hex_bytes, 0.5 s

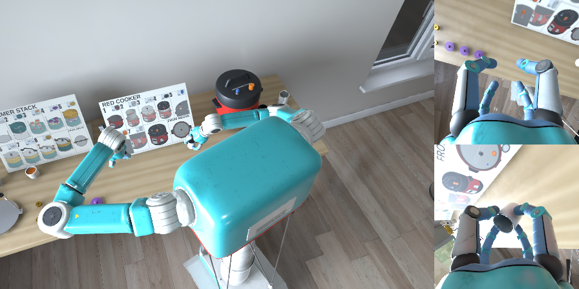R -127 1228 926, -50 85 18, 31 37 -88, 37, tips 0 -25 123, 25 0 123, 0 25 123, -25 0 122. L -403 1035 717, -24 91 34, 20 -29 93, 48, tips 0 31 123, 30 0 123, 0 -31 123, -31 0 123. Base. Camera 1356, -1 80 59, 100 1 0

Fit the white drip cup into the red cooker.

C4C59A32F7FA7ED7DFD368008008008008008008008008008008008008008008008008008009E6800800800800800800800800800800800800800800800
